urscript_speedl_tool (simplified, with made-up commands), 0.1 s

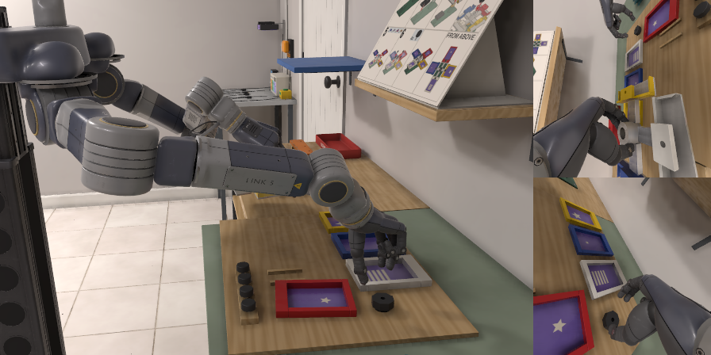R 182 438 823, 12 99 -2, 72 -7 69, 50, tips 15 14 124, 24 79 125, 6 80 125, -10 40 67, -21 39 59. L 8 361 1190, 34 83 44, -79 0 61, 30, tips 16 -22 124, 24 -68 126, 6 -65 125, -10 -42 56, -22 -42 51. Base. Camera 517, -1 31 95, 100 2 0

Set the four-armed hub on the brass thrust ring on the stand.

right: speedl(in_tool([-0.052, -0.002, 0.046, 0.19, 0.33, 0.21]), a=5)
right: rq_move(122)
right: set_thumb([0.000, 0.000, 0.000])
right: set_index([0.000, 0.000, 0.000])
right: set_middle([0.000, 0.000, 0.000])
right: set_ring([0.000, 0.000, 0.000])
right: set_little([0.000, 0.000, 0.000])
left: speedl(in_tool([-0.048, 0.019, 0.001, -0.06, -0.06, -0.02]), a=5)
left: rq_move(213)
left: set_thumb([0.000, 0.000, 0.000])
left: set_index([0.000, 0.000, 0.000])
left: set_middle([0.000, 0.000, 0.000])
left: set_ring([-0.009, -0.017, -0.007])
left: set_little([0.000, 0.000, 0.000])
set_base([0.000, 0.000, 0.00])
